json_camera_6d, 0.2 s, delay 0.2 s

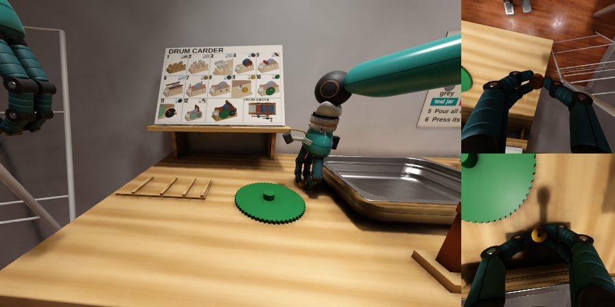R 202 76 448, -8 91 40, 9 -39 91, 16, tips 0 -18 144, 12 16 146, -12 15 146. L -276 -40 204, 1 95 31, -100 3 -5, 13, tips 0 15 145, 12 -15 146, -12 -14 146. Base. Head -12 17. Camera 1083, 0 -96 -30
{"right": {"position": [0.202, 0.076, 0.448], "rotation": [-0.993, -0.109, 0.053, 0.093, -0.394, 0.915], "gripper": 0.016, "thumb": [0.000, -0.018, 0.144], "index": [0.012, 0.016, 0.146], "middle": [-0.012, 0.015, 0.146]}, "left": {"position": [-0.276, -0.040, 0.204], "rotation": [0.059, 0.312, -0.948, -0.998, 0.028, -0.052], "gripper": 0.013, "thumb": [0.000, 0.015, 0.145], "index": [0.012, -0.015, 0.146], "middle": [-0.012, -0.014, 0.146]}, "base": [0.000, 0.000, 0.000], "head": [-0.207, 0.300]}

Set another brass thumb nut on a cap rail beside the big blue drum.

{"right": {"position": [0.202, 0.063, 0.443], "rotation": [-0.993, -0.109, 0.053, 0.092, -0.394, 0.914], "gripper": 0.030, "thumb": [0.000, -0.026, 0.145], "index": [0.012, 0.025, 0.146], "middle": [-0.012, 0.025, 0.146]}, "left": {"position": [-0.276, -0.041, 0.204], "rotation": [0.059, 0.312, -0.948, -0.998, 0.028, -0.052], "gripper": 0.000, "thumb": [0.000, -0.005, 0.136], "index": [0.012, -0.001, 0.140], "middle": [-0.012, 0.001, 0.140]}, "base": [0.000, 0.000, 0.000], "head": [-0.207, 0.300]}
